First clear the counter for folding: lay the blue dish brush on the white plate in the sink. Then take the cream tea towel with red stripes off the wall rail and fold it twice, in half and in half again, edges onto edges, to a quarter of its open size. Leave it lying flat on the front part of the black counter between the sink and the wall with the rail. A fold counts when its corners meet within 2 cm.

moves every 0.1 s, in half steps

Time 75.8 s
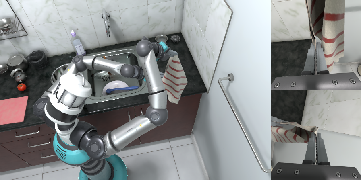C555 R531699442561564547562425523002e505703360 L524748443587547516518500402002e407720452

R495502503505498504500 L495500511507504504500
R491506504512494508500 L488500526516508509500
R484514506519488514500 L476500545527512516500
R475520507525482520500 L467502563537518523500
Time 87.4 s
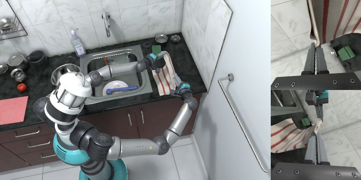C555 R534762463474514595546415525002e509764352 L526765507566529569466594493002e425737439

hold
hold
hold
hold
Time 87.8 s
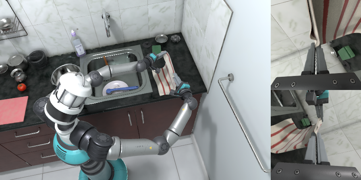C555 R534762463474514595546415525002e509764352 L526765508566529569466594493002e425737439

hold
hold
hold
hold
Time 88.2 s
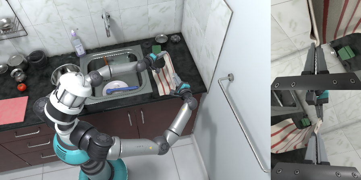C555 R534762463474514595546415525002e509764352 L526765508566529569466594493002e425737439

hold
hold
R500508500500500494500 L499510502
R498520499497498489500 L499520502499500502500
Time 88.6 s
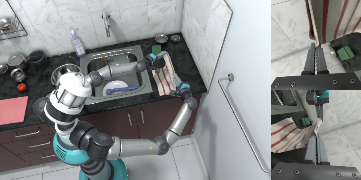C555 R534764463474515595543413526002e509764352 L526767508566529569466594493002e425738438

R496536499494496484500 L498536499499502504500
R496550499492496477500 L496550499499504504500
R494560498489494472500 L494560500498504506500
R490564497489494467500 L492562498496504507500
